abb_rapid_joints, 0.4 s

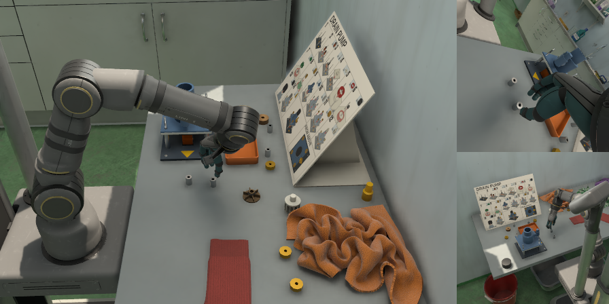R joints -11 14 -10 100 34 87 -128, 388 104 57, 0 0 -100, -51 86 0, 27, tips 13 19 104, 18 59 105, 3 59 105. Torso joints 374. Base. Camera 410 -754 809, 1 77 -63, 100 -3 -1
MoveAbsJ [-11.1,14.0,-9.6,100.4,34.3,86.8,-127.8], vmax, fine, tool0;
g_MoveTo 27.3;
Set_thumb [12.6,19.4,104.2];
Set_index [18.0,59.2,105.0];
Set_middle [3.2,59.3,104.8];
Set_torso [374.5];
Set_base [0.0,0.0,0.0];

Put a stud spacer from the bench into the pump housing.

MoveAbsJ [-13.4,16.7,-12.2,102.8,35.6,83.2,-130.4], vmax, fine, tool0;
g_MoveTo 20.5;
Set_thumb [12.6,24.4,104.2];
Set_index [18.0,54.7,105.0];
Set_middle [3.3,54.3,104.8];
